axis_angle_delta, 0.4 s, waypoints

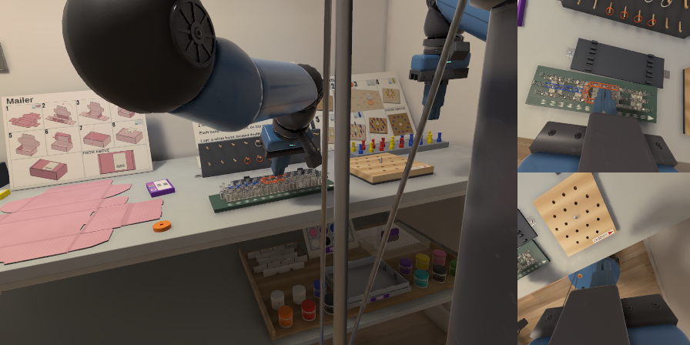R 435 -187 163, 14 0 -99, 0 -100 0, 2. L 415 158 68, 59 20 -78, 32 -95 0, 1. Base. Camera -223 172 250, 96 5 -28, 2 -100 -8

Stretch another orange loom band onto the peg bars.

right position: 0.0 0.0 0.0; gripper: 0.6
left position: 0.3 -0.8 -0.5; rotation: 0.15 0.97 -0.17 0.5; gripper: 0.5
base: 0.0 0.0 0.0
